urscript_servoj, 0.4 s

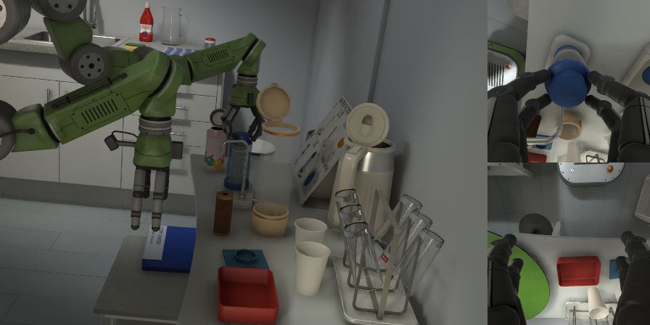R joints -8 -55 92 82 105 165 23, 355 -156 215, 0 0 -100, 0 100 0, 126, tips 18 -74 147, 18 74 147, -18 74 147, -18 -74 147. L joints 31 24 49 33 131 133 -62, 548 479 190, 1 0 -100, 95 31 1, 46, tips 18 31 146, 18 -31 147, -18 -31 147, -18 31 146. Torso joints 728. Base. Camera 459 -1218 681, 6 95 -32, 99 -3 10
servoj([-0.1471, -0.9638, 1.6009, 1.4282, 1.8279, 2.8802, 0.4042]) # right
rq_move(0) # right
set_thumb([0.018, -0.074, 0.147]) # right
set_index([0.018, 0.074, 0.147]) # right
set_middle([-0.018, 0.074, 0.147]) # right
set_ring([-0.018, -0.074, 0.147]) # right
servoj([0.5430, 0.4169, 0.8569, 0.5693, 2.2886, 2.3241, -1.0796]) # left
rq_move(162) # left
set_thumb([0.018, 0.031, 0.146]) # left
set_index([0.018, -0.031, 0.147]) # left
set_middle([-0.018, -0.031, 0.147]) # left
set_ring([-0.018, 0.031, 0.146]) # left
set_torso([0.728])
set_base([0.000, 0.000, 0.0000])

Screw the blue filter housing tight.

servoj([0.5431, 0.4570, 0.7202, 0.7095, 2.2207, 2.4199, -0.2810]) # left
set_ring([-0.018, 0.032, 0.146]) # left
